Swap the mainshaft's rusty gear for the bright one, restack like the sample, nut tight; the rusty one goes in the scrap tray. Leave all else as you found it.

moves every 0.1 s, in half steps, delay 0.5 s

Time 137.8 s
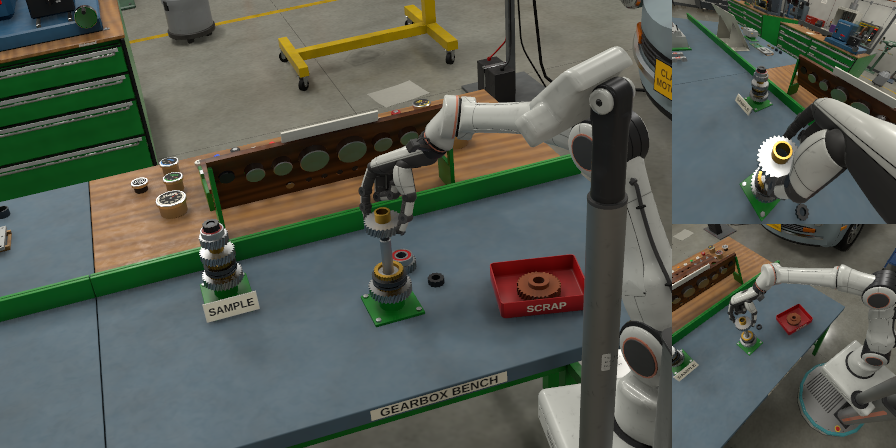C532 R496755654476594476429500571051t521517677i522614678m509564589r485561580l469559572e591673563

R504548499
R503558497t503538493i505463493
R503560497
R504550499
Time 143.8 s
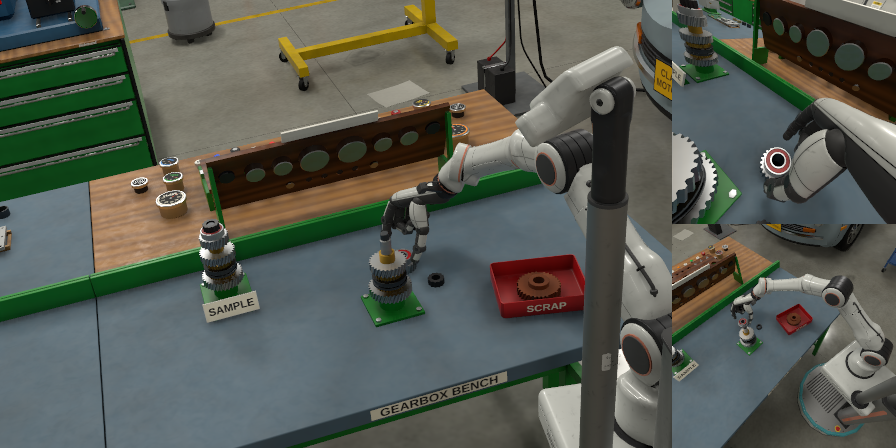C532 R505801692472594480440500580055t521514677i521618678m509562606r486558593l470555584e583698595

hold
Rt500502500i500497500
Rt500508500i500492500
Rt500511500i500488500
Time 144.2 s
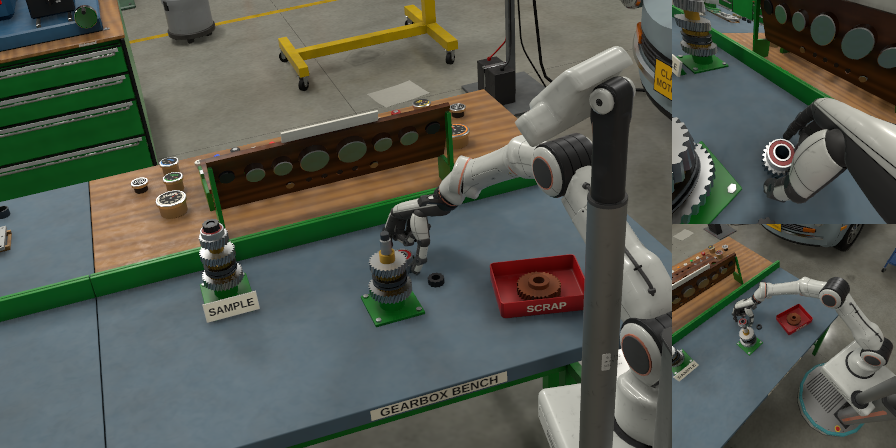C532 R505809692472594479441500581055t521514677i521618678m509562606r486558593l470555584e582701597

Rt500511500i500488500
Rt500510500i500489500
Rt500503499i500495499m500500499
Rt501514497i502486497m500500496r500500497l500501497
Rt502524495i503476495m500499495r500500496l501500496
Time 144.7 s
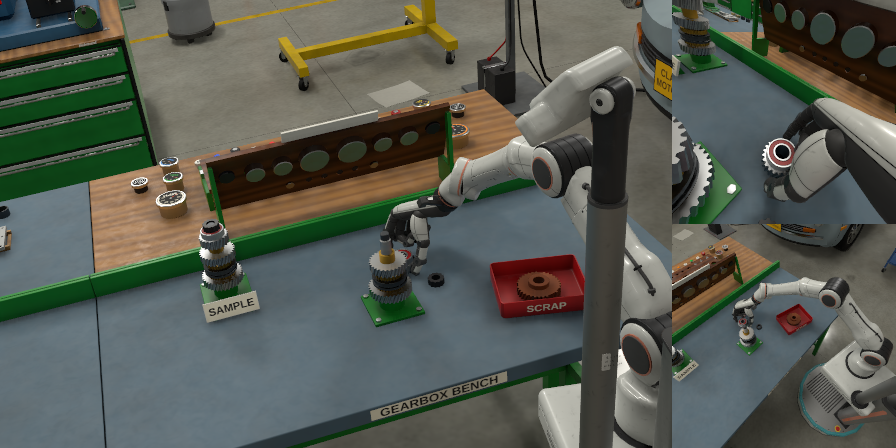C532 R505809692472594480441500581050t521517677i521615678m509562606r486558593l470555584e582701597

R503494497t502526495i503474494m500500495r500500496l501501496
R503482497t502529495i503472494m500500495r500500496l501501496
R502462500i503471494m500500496r500500496
R500430500502498500500m500500496r500501496l500501497
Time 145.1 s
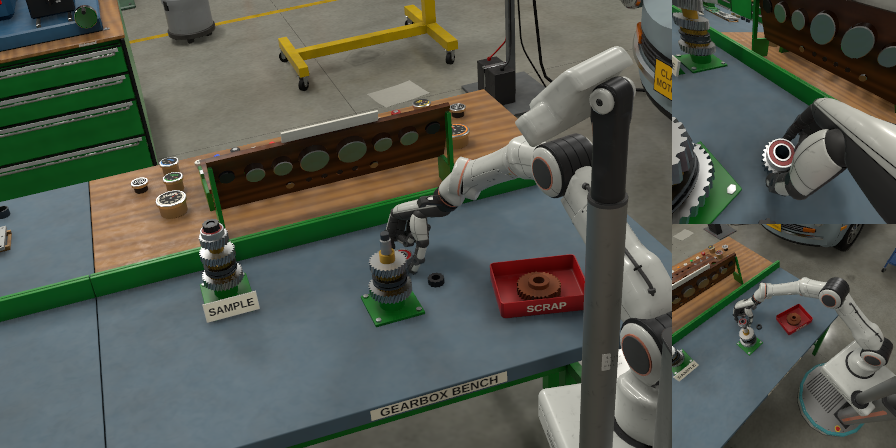C532 R505809692472594480441500581040t521523677i521608678m509562605r486558593l470555584e582701597

R501402498502496500500m500500496r500501496l500501497
R502392491500494500500m500500496r499501496l500501497
R501392487498494500500m500500496r499501496l500501497
R497394480498494500500m500501496r499501497l500501497
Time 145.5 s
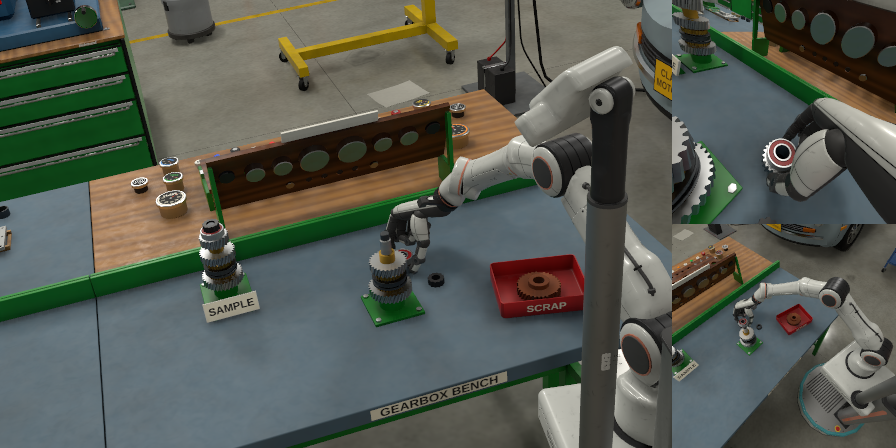C532 R505808691472594479441500581038t521525676i522607678m509562598r486558588l470557579e582700597

R496394474500492500500
R495398464500492500500m500502498r500502498
R493406454498492500500
R489420445498492500500
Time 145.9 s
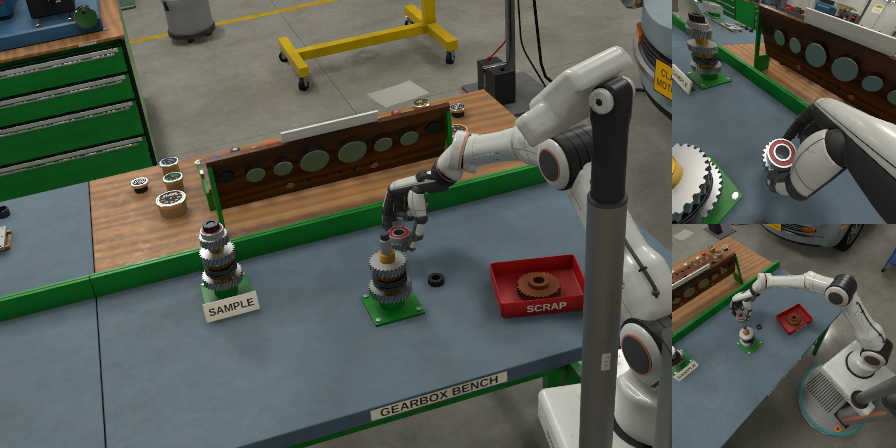C532 R505789691473594480439500579038t520524677i522606678m509562593r486558583l470558575e584694592

R487434439
R488450433498494500500
R486462425498494500500
R484476419500494498500
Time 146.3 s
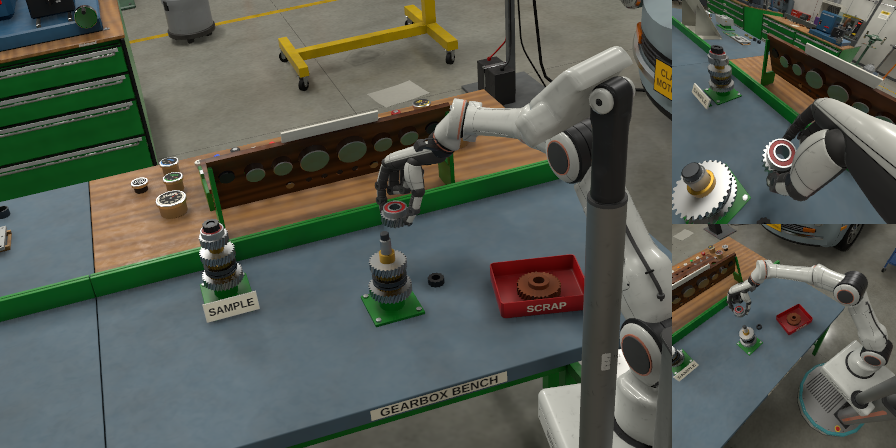C532 R503768685474594479435499576039t520524677i522606678m509563590r486560580l469559573e586687585

R484486417500494498500
R487492429
R492494450498496500500
R498494476t504529495i503472494
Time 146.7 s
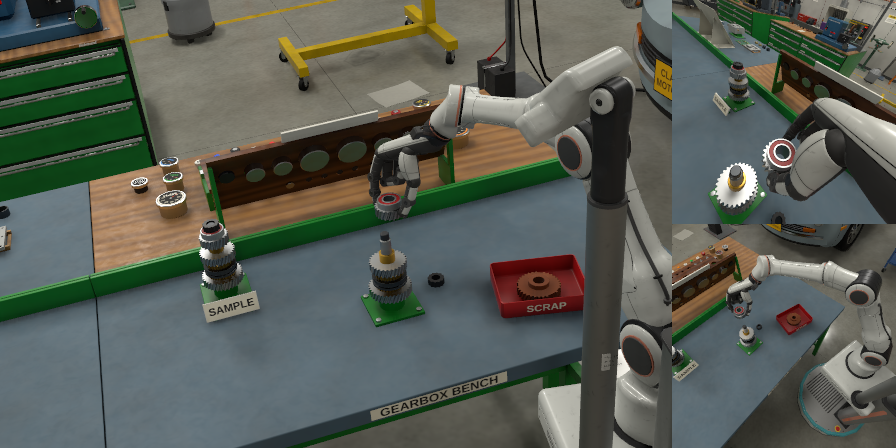C532 R500756671475594477432499573040t520524677i522606678m509564589r486560580l469559572e588679575

hold
hold
R504504499
R503512497
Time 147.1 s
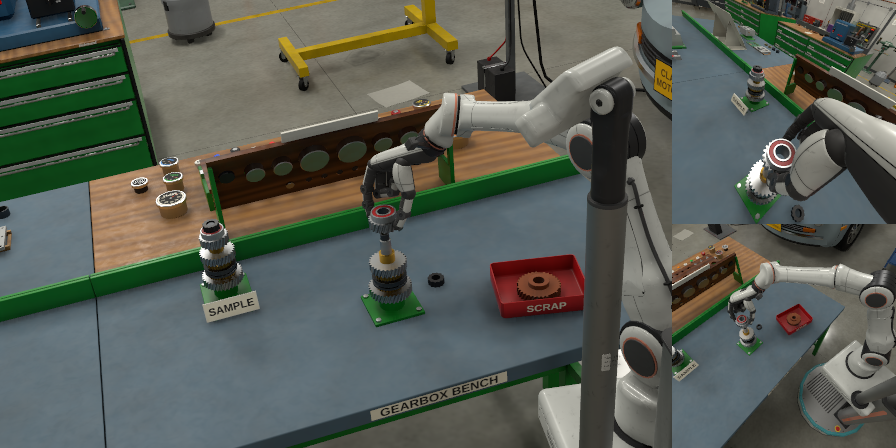C532 R496754656476594477430500571040t521524677i522606678m509564589r486560580l469559572e591673564

R501518498
R501516498
R504518499
R504518499
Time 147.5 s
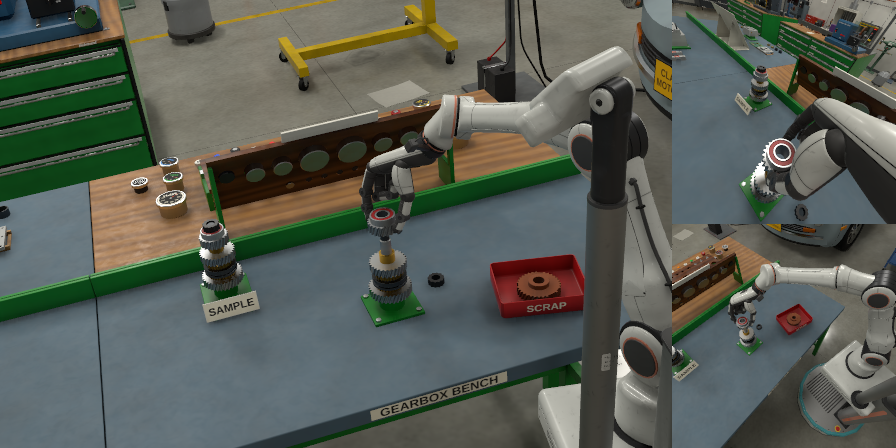C532 R496755654476594476429500571039t521525677i521607678m509564589r486560580l469559572e591673563

R504522499
R501522498
R501522498
R504522499
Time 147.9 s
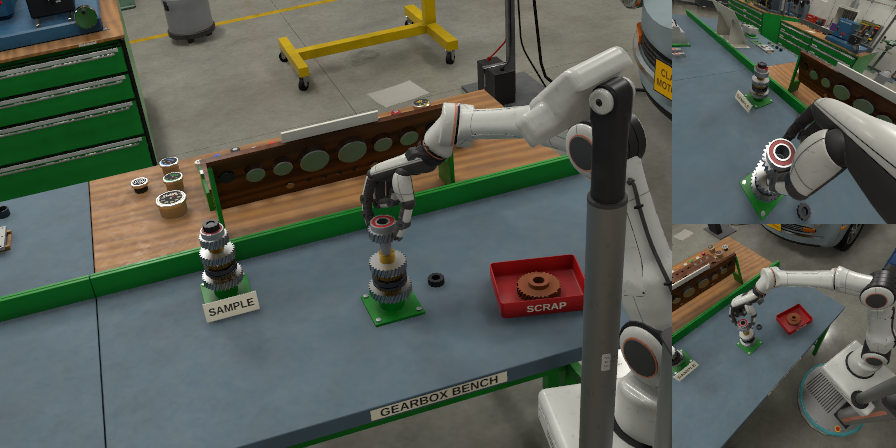C532 R496760654476594476429500571039t521525677i521607678m509564589r486560580l469559572e590673564

R504520499
R503516497
hold
R501498498
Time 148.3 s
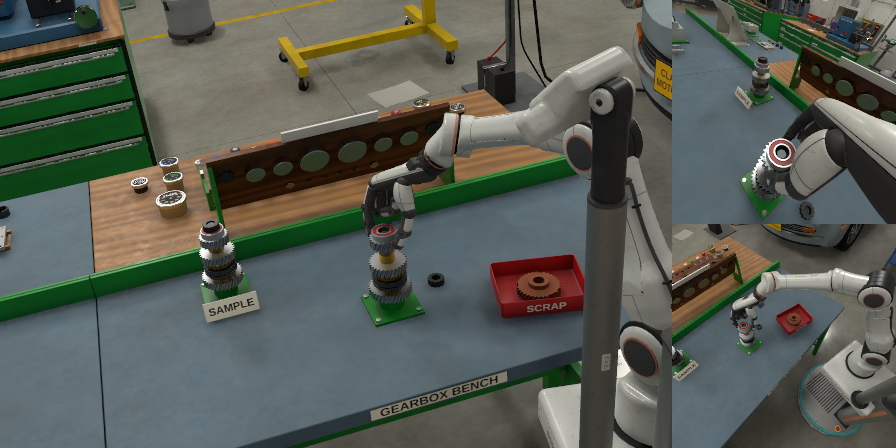C532 R496766654476594476429500571039t521525677i521607678m509564589r486560580l469559572e590674565

hold
hold
R502494500
hold
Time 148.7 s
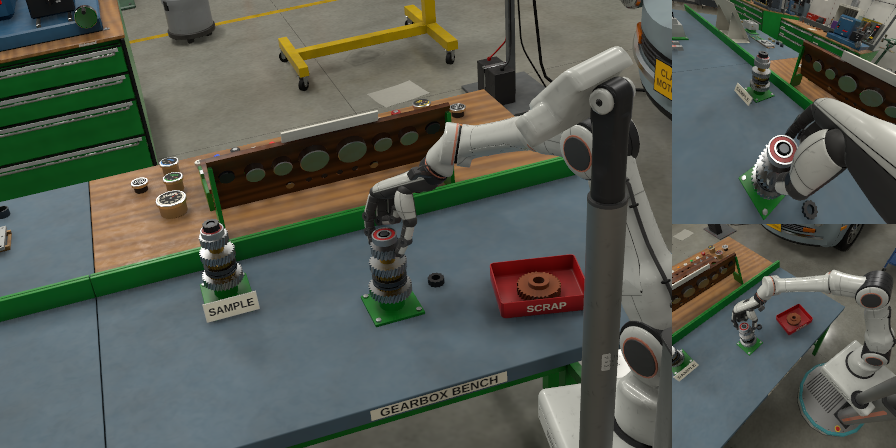C532 R496770654476594476429500571039t522525677i521607678m509564589r486560580l469559572e589675566

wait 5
Rt501529494
Rt501527494i503473494
R501498498t500513498i501487498
Rt501500500i500500501
Rt501499500i500501500
Rt501499500i501502500
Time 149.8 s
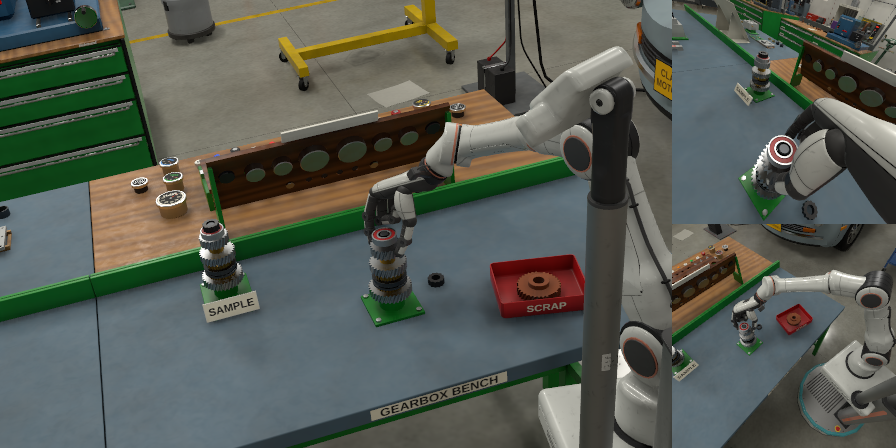C532 R496770654476594476429500571040t522524677i521606678m509564589r486560580l469559572e589675567

Rt500499500i500502499r501500500l499500500
Rt500498500i500503500
Rt500496500i500504500m500498506r501497504l499500503
Rt500497500m500497510r499497509l502497507
Rt500499500m500498511r499497509l501498505
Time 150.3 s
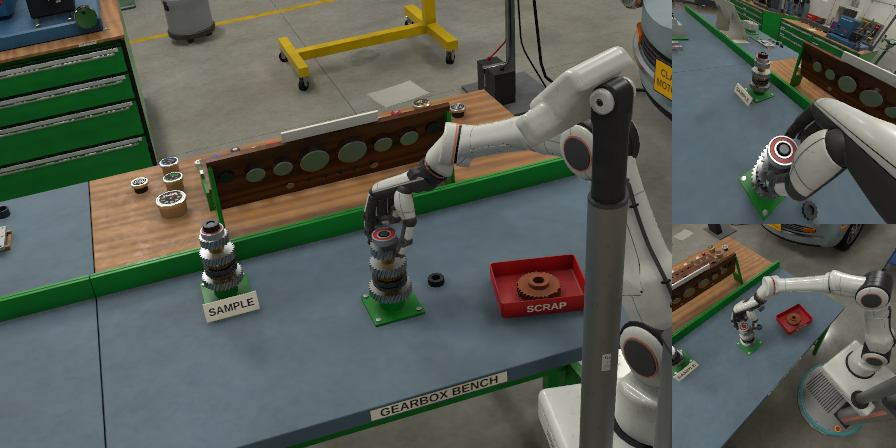C532 R496770654476594476429500571043t522522677i521608678m509564589r486560580l469559572e589675567

Rt500501500m500500509r499499504l502498507
R503488497505500495500m500501506r500500503l501499506
R501472494513500486500r500500503l501498504
R496460491522500480500m500500502l500500502
R496454491527500475500m500500501r500500503l500500501
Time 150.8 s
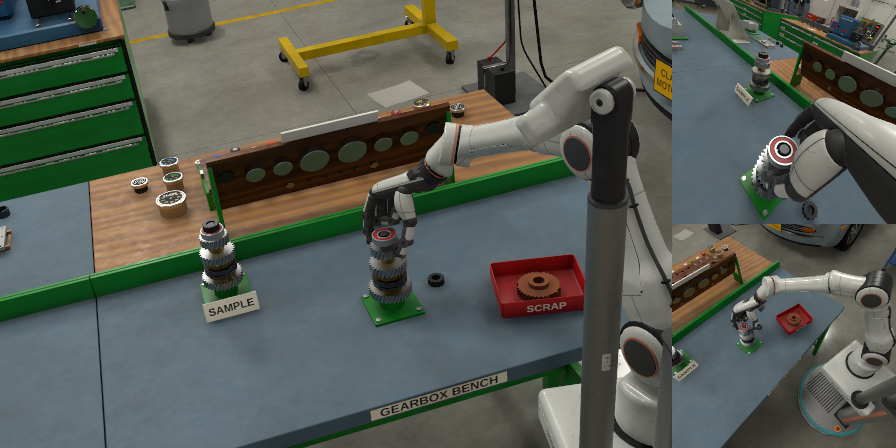C532 R496770654476594476429500571047t522518677i521612678m509562595r487558584l468558576e589675567

R496454491525500475500
R496456493521500478500
R499468494515500484500
R500482498
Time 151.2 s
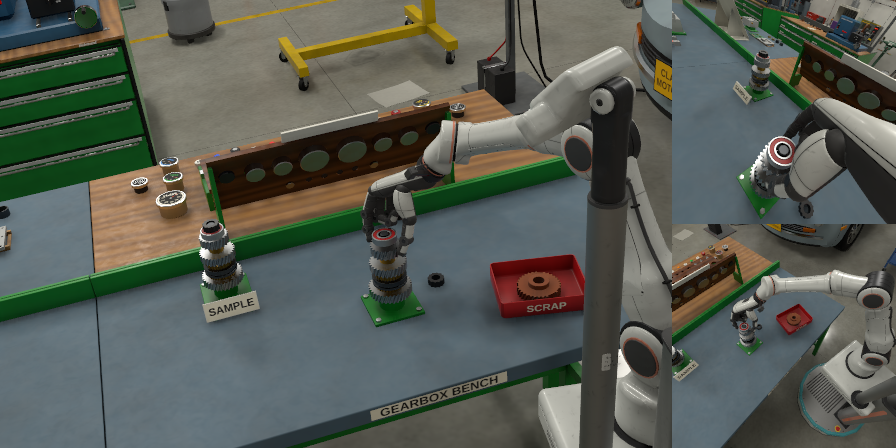C532 R496768654480596479429501571047t522519677i521613678m509562604r486557591l470555583e589674564

hold
Rt500501500i500499500
Rt500507500i500494500
Rt500512500i500488500
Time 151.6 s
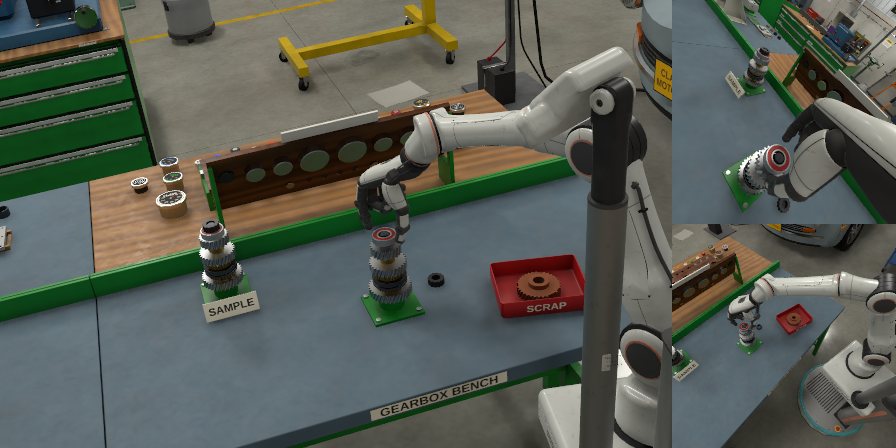C532 R496760653497600497430500571047t522519677i521613678m509562605r486557593l470555584e589671557

Rt500512500i500488500
Rt500511500i500488500
Rt500510500i500488500
Rt500511500i500489500
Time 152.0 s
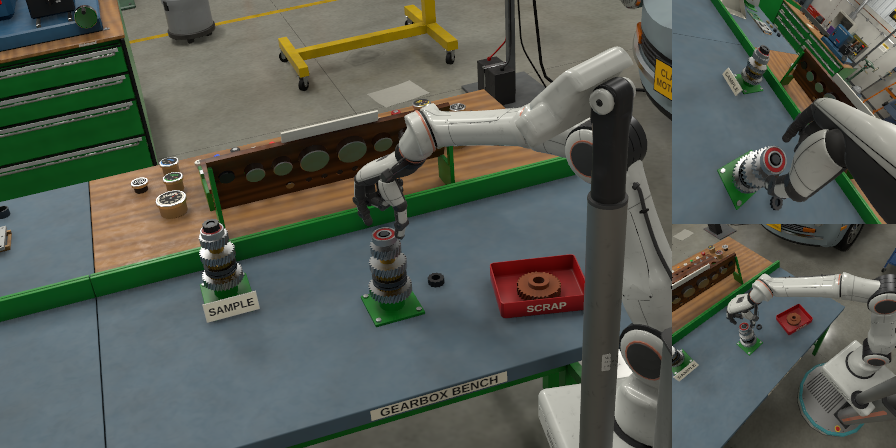C532 R496758653500600500430500571047t522519677i521613678m509562605r486557593l470555584e588671557

Rt500505500i500494500
Rt500505500i500496500
Rt500502499i500496499
Rt500509497i501489497m500500497r500501497l501501498
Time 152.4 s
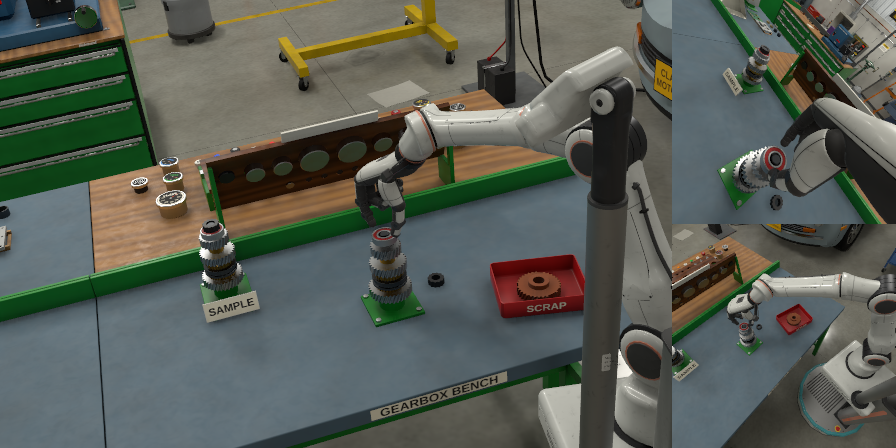C532 R496758653500600500429501571027t522533677i522600678m509562605r486557593l470555584e588671557

R501504498t500502499i500498499m500501500r500501500l501500500
R501512498t499500501i499503501m500500501r500500501
R501520498
R504520499
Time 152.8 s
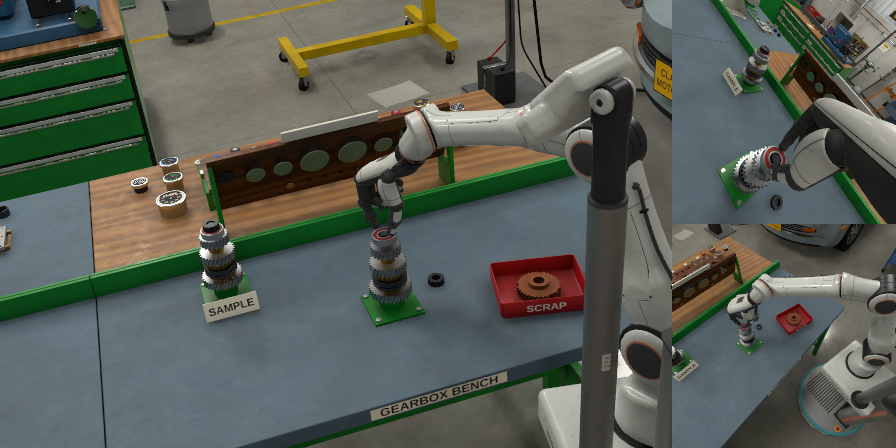C532 R496758653500600500429501571013t522542677i522590678m509562605r486557593l470555584e588671557

R504526499t499498501i499504501
R504534499
R504542499i499505501
R504546499500500498500t500497500i499506501
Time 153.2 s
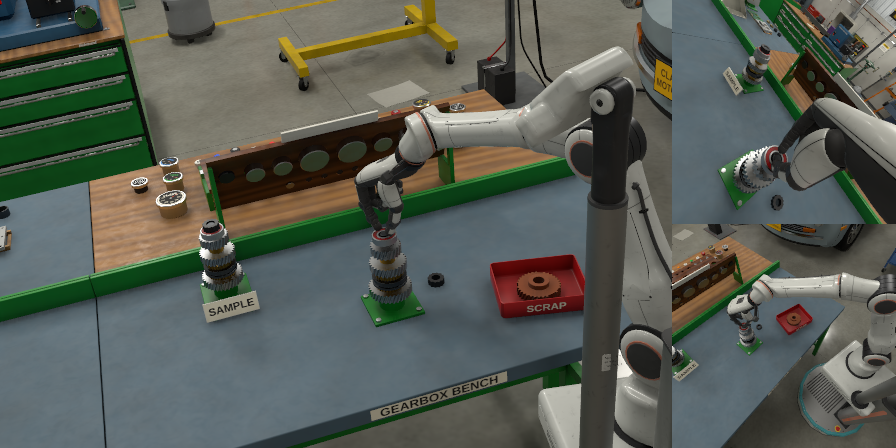C532 R495759653500600499429501571006t522546676i522584677m509562605r486557593l470556584e588671557

R503548497i499507502
Ri499508502
Ri499509503
Ri498509502
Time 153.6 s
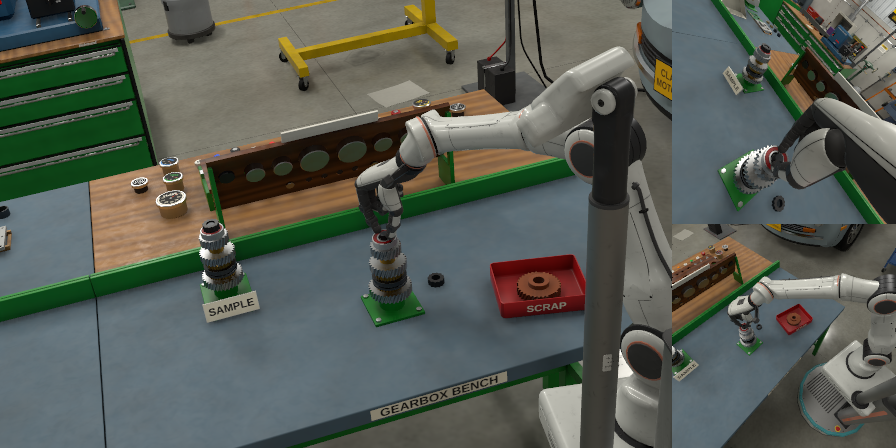C532 R495761653500600500429500571006t521546677i522585677m509562606r486557594l470555584e588671557

Rt500499500i499504501m500500499
R503530497
R504508499t500498501i499504501
R506476501t500496501i499506501m500500501
